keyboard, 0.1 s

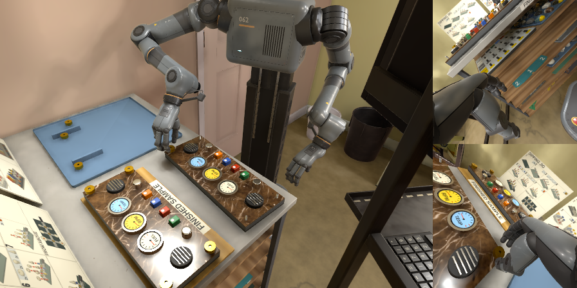R -152 588 783, -1 100 1, -43 0 -90, 34, tips 17 21 123, 26 72 125, 6 72 125, -13 40 62. L 333 751 816, 0 100 0, 83 0 56, 80, tips 17 2 123, 28 -94 124, 6 -95 125, -17 -96 121. Base. Camera 1533, 1 60 80, 100 -1 0

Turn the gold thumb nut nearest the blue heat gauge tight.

R> r1 q11
